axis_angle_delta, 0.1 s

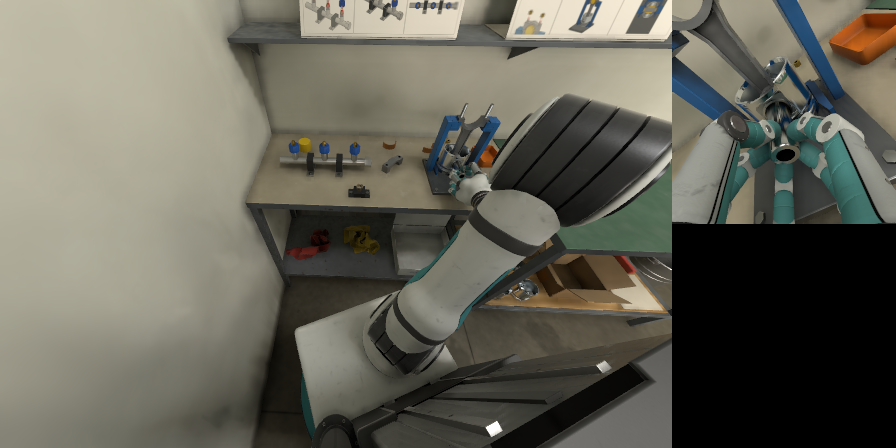R 430 -443 65, 90 -37 -23, -21 9 -97, 22, tips 0 -19 146, 17 -6 146, 11 15 145, -12 16 145, -18 -6 146. Base. Camera 11 160 571, 57 -20 -80, -33 -94 0

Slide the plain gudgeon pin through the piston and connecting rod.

position: 0.6 -0.2 0.0; rotation: -0.50 -0.86 -0.02 0.1; gripper: 0.8; thumb: 0.0 2.9 -2.1; index: -3.9 1.1 -3.5; middle: -2.1 -2.9 -2.6; ring: 2.1 -2.9 -2.5; little: 3.8 0.9 -3.3
base: 0.0 0.0 0.0
